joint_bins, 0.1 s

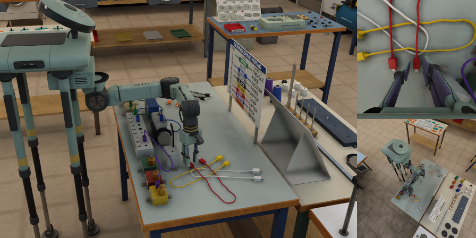R joints -4 95 80 93 -94 -97 157, 624 -381 37, 2 -6 -100, -92 -38 0, 31. Torso joints 582. Base. Camera 329 -1831 1060, 14 86 -49, 99 -16 1

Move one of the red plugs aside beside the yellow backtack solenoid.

127 130 131 128 126 131 128 66 128 128 128 128
